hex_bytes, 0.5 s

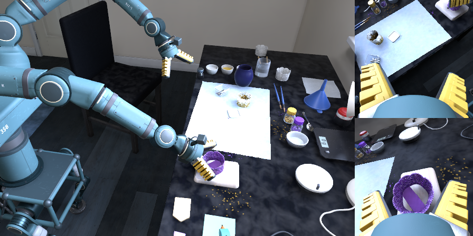R 132 700 649, 86 50 -4, -12 14 -98, 87. L 19 575 1032, 52 77 -37, -77 22 -60, 87. Camera 758, 1 62 78, 100 -2 0

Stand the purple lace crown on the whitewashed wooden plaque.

8757F64A1800800800000801801801800800800005
